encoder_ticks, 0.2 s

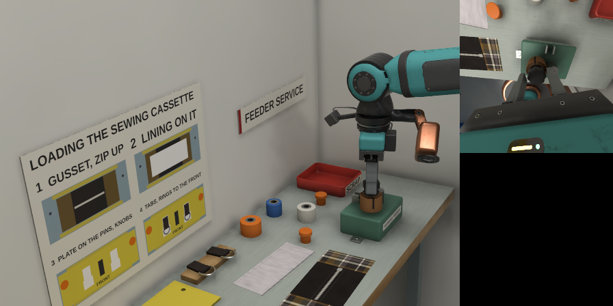R joints -8 -8 109 0 79 158, 570 68 113, 1 0 -100, 49 -87 1, 42. Camera -63 1067 661, 67 -64 -37, -71 -70 -7
1959,1957,3284,2045,2944,3849,42

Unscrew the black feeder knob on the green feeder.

1958,1958,3284,2044,2945,3930,2
